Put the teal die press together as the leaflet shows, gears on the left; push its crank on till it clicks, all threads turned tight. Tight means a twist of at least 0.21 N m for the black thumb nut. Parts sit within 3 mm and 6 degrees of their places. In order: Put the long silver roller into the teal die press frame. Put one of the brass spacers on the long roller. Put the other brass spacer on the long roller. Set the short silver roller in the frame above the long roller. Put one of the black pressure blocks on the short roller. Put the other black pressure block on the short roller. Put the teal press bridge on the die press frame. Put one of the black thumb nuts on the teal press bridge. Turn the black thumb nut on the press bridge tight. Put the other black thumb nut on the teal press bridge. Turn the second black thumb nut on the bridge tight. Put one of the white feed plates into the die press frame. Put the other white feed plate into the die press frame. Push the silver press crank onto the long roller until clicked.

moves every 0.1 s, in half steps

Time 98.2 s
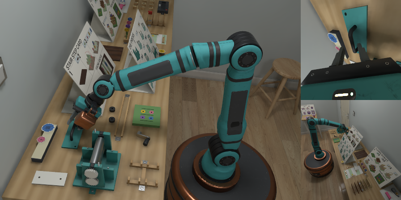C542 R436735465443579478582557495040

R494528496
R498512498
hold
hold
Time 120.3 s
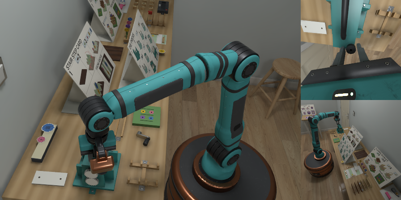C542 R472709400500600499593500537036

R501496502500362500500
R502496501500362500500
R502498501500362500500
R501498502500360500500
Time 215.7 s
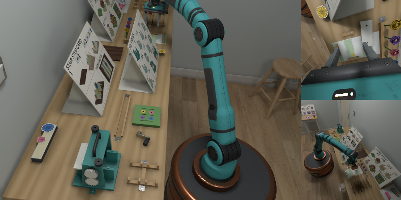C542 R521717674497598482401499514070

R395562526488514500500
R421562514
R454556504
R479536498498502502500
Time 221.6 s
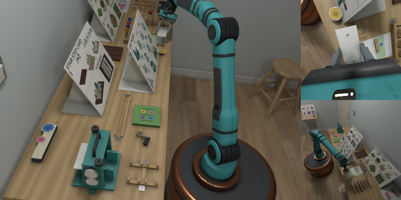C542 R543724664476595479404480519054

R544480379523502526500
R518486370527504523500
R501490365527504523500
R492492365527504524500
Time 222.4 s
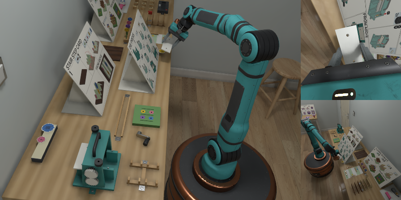C542 R545721620451587508414450512054

R485492361513500518500
R484492359508500515500
R483492359506498513500
R482492359501498512500
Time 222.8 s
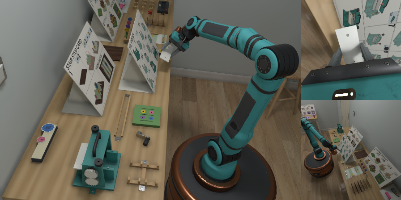C542 R542720596443581513419442509054

R483494357497496510500
R482494355493496509500
R479494355491494507500
R479494357489494507500
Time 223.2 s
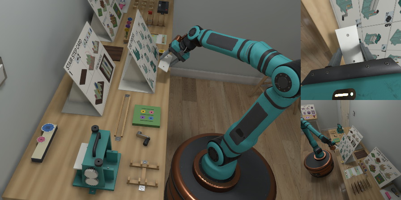C542 R538719572438578511422438508054

R479494357488492505500
R478494358489492505500
R477494356488494503500
R475494356488494503500
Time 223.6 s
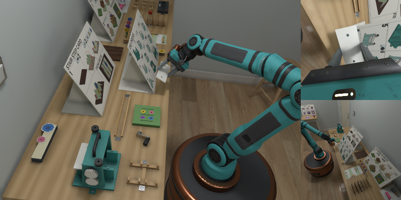C542 R534719547436577504424436509054

R473494358488494501500
R472494362490494501500
R470494369490494499500
R471492377492494499500
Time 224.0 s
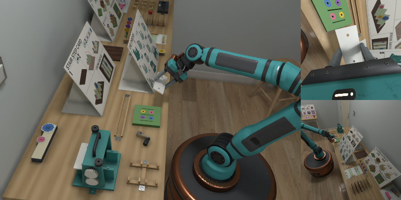C542 R530718526436577499424436511054

R472492383492494499500
R470494387492494499500
R470494389494496497500
R468494389493496495500
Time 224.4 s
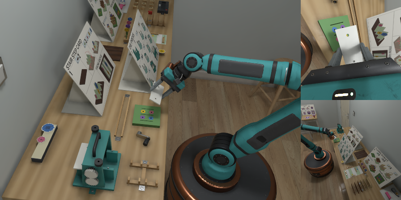C542 R524718504437577494423438511054

R466494390493496495500
R466494390493494495500
R464494388495494495500
R461492384495496493500
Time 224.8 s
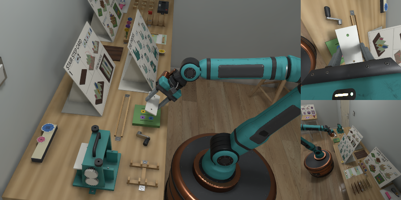C542 R519717486439579490421440511054

R459492378495496493500
R456494371495496491500
R455494365495494491500
R455494363495494491500
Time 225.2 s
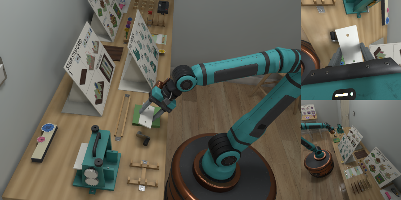C542 R512716464444582488417445511054

R454492363495494491500
R455492363493496491500
R453492363493496493500
R452496365495496493500
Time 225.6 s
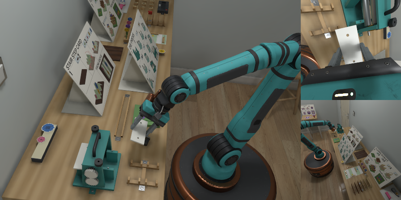C542 R505715442448584484414449510054

R446502374495496493500
R439512390
R433518409496496496500
R436522435498498498500
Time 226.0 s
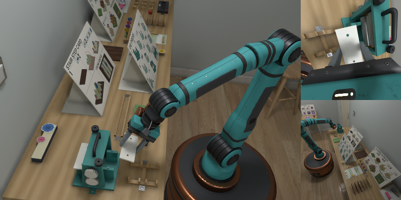C542 R495717422451585481413452510054

R445522458
R465514477
hold
hold
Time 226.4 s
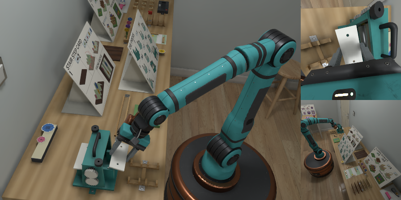C542 R488721416452586481412453509054

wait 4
R500498502
R498498504
hold
hold
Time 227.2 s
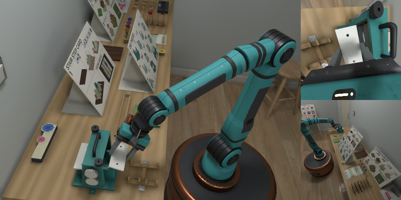C542 R487721417452586481412453509054

hold
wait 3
R494508503
R488518503
R482528504498498498500
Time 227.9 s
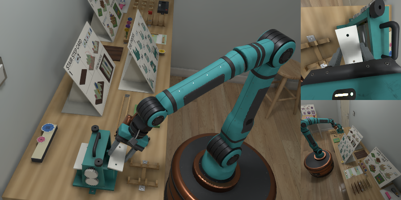C542 R486722417452586481412453509054

R484528504
R488526503
R494520501
R496512500
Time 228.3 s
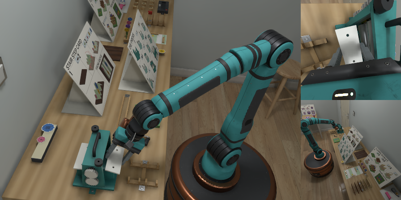C542 R484727417453586480412454509054

hold
hold
hold
R502498502500500500510
R502498502500500500505
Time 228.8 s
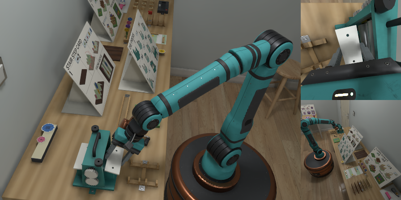C542 R483728417453586480412454509060

hold
hold
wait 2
R510482503
R519468506
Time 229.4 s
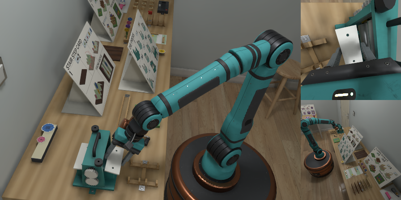C542 R483728417453586480412454509059

R523464506501500492500
R522474502500500482500
R516490494501500472500
R515498490501500468476
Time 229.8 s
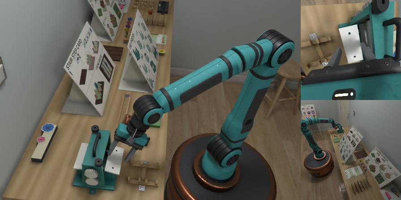C542 R487723418460589480408461509059

R523504492499502474500
R534510495500500484460
R544518496
R542524496500500498486
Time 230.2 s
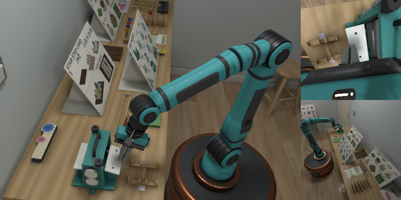C542 R492725416471594480404472509004

R528532497
R510540501
R492534503
R482520504
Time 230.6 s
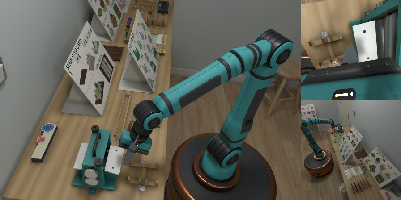C542 R494731416471594480404472510000

R482506502
R484498502
R488496501
R488494503
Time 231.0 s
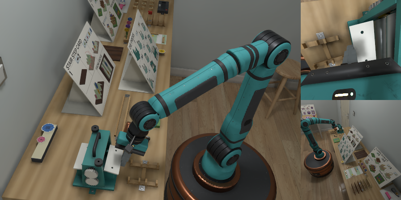C542 R491732416471594480404472510000

R488492503
R488492503
R488492501
R490492501
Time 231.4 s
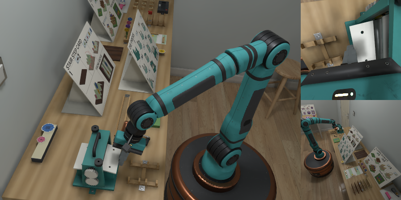C542 R489731417471594480404472510000

R492494501
R498496502
R504498502
R510498501
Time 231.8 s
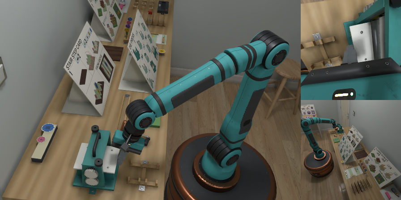C542 R488731417471594480404472510000

hold
hold
hold
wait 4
R512476501
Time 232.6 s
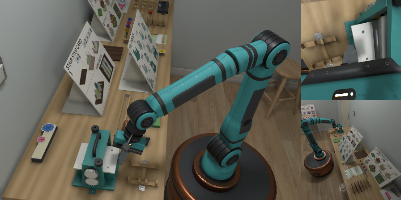C542 R489731417471594480404472510000

R522458502502500500500
R533450513512504495500
R537460528521508490500
R534478541531514487500
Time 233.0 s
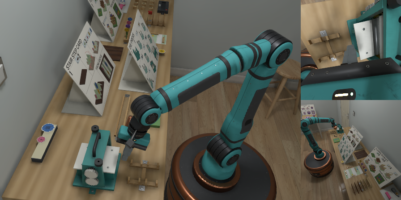C542 R494724418473595486404474510000

R533492549537516484510
R532498553538518484500
R531500555540518481519
R532500554540518480500
